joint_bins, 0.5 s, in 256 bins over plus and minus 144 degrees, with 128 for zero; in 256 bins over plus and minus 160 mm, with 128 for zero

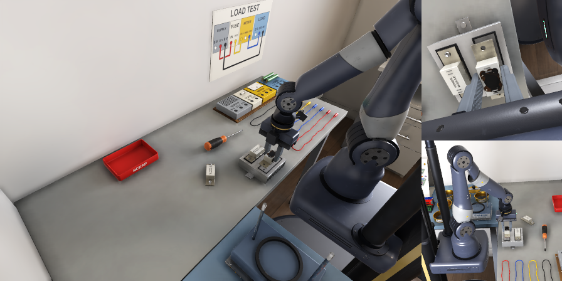R joints -26 12 126 0 42 117, 285 111 78, 1 0 -100, -100 1 -1, 28. Torso joints 451. Base. Camera 51 693 637, 50 -57 -65, -72 -69 5

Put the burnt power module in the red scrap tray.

123 137 111 127 133 129 1 128 128 128 128
